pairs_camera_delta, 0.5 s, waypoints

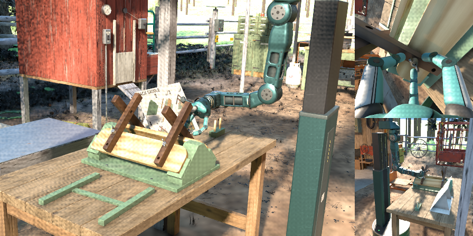R 53 52 1819, -45 79 -41, 38 58 72, 41, tips 0 -30 152, 25 14 152, -24 14 152. Base. Camera 641, 4 -97 -25

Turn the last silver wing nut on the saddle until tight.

position x=+2 y=-4 z=+1 rotation rx=+0.5 ry=-0.2 rz=+0.4 grip=+5 thumb thumb_x=+0 thumb_y=-1 thumb_z=+1 index index_x=+2 index_y=+1 index_z=+1 middle middle_x=-3 middle_y=+1 middle_z=+0 | base forward=+0 left=+0 turn_left=+0.0
